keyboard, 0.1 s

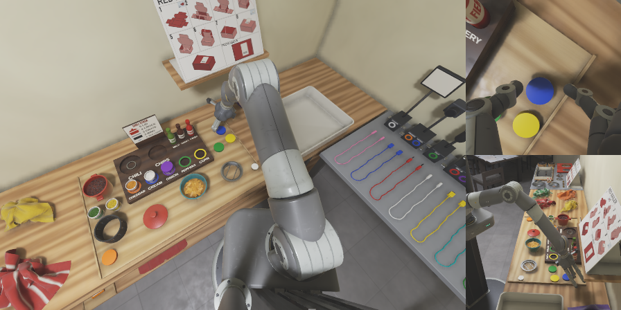R -79 855 713, -26 95 14, 46 -1 89, 67, tips 0 -46 176, 30 125 157, 0 44 178, -30 125 157. Base. Camera 923, 0 86 51, 100 0 0

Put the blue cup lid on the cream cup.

> d2 s3 k1 q4 l1
